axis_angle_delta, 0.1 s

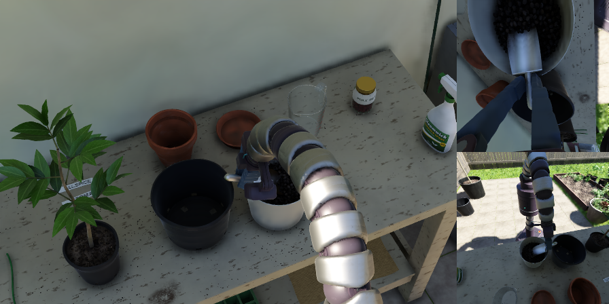R 514 499 1071, 10 26 -96, -83 -51 -22, 17. Camera -452 93 2659, 53 25 -81, 38 -92 -3

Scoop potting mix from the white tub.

position: -0.7 1.1 0.6; rotation: -0.80 -0.60 0.06 9.4; gripper: 0.0
